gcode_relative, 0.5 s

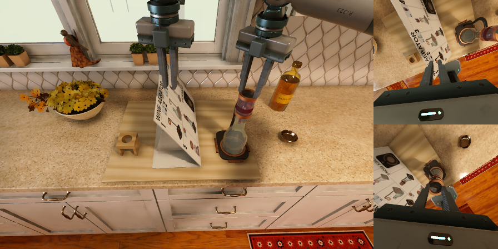R 599 -162 310, 0 0 -100, -64 -77 0, 40. L 579 80 339, 0 0 -100, -18 -98 0, 16. Base. Camera 136 5 627, 69 4 -72, 6 -100 0

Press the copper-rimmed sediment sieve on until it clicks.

T1 G91 G1 X0.1 Y0.4 Z-1.5
